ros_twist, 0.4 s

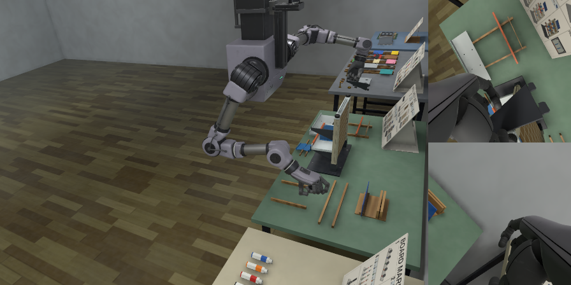R 351 -304 225, 27 -12 -96, 96 12 25, 30, tips 16 16 108, 24 77 110, 5 43 74, -11 40 66, -27 38 59. L 340 583 370, 5 -86 -51, 30 -47 83, 19, tips 15 -23 109, 23 -69 110, 5 -44 68, -12 -41 60, -27 -39 55. Base. Camera 599 -1367 1095, -48 73 -49, 86 49 -10

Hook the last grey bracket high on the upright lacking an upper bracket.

right_twist: {linear: {x: 0.000, y: 0.000, z: 0.000}, angular: {x: 0.00, y: 0.00, z: 0.00}}
right_gripper: {position: 0.029}
right_thumb: {thumb_x: 0.000, thumb_y: 0.000, thumb_z: 0.000}
right_index: {index_x: 0.000, index_y: 0.000, index_z: 0.000}
right_middle: {middle_x: 0.000, middle_y: 0.000, middle_z: 0.000}
right_ring: {ring_x: 0.000, ring_y: 0.000, ring_z: 0.000}
right_little: {little_x: 0.000, little_y: 0.000, little_z: 0.000}
left_twist: {linear: {x: -0.043, y: -0.016, z: -0.060}, angular: {x: -0.21, y: -0.02, z: 0.00}}
left_gripper: {position: 0.004}
left_thumb: {thumb_x: 0.000, thumb_y: 0.000, thumb_z: 0.000}
left_index: {index_x: 0.000, index_y: 0.000, index_z: 0.000}
left_middle: {middle_x: 0.000, middle_y: 0.000, middle_z: 0.000}
left_ring: {ring_x: 0.000, ring_y: 0.000, ring_z: 0.000}
left_little: {little_x: 0.000, little_y: 0.000, little_z: 0.000}
cmd_vel: {linear: {x: 0.000, y: 0.001}, angular: {z: 0.000}}
